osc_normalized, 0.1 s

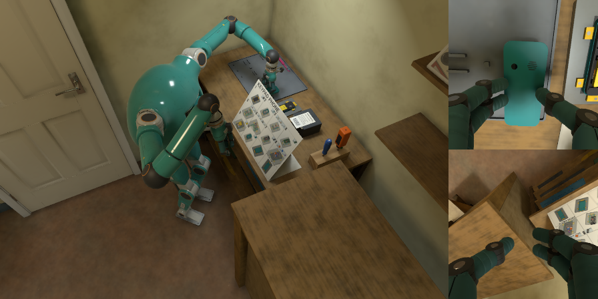R 391 -256 1237, 26 2 -97, -23 97 -4, 22, tips 0 -20 145, 12 19 146, -12 19 147. L 371 445 887, -1 0 -100, 69 -72 0, 33, tips 0 24 145, 12 -26 146, -12 -26 147. Base. Camera 669 -943 2275, -23 53 -82, 93 35 -3

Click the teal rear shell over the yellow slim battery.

[0.000, 0.000, 0.000, 0.000, 0.000, 0.000, 0.65, 0.000, 0.000, 0.000, 0.000, 0.000, 0.000, 0.000, 0.000, 0.000, 0.125, -0.067, 0.003, -0.002, 0.000, 0.014, 0.71, 0.000, 0.000, 0.000, 0.000, 0.000, 0.000, 0.000, 0.000, 0.000, 0.000, 0.000, 0.000]
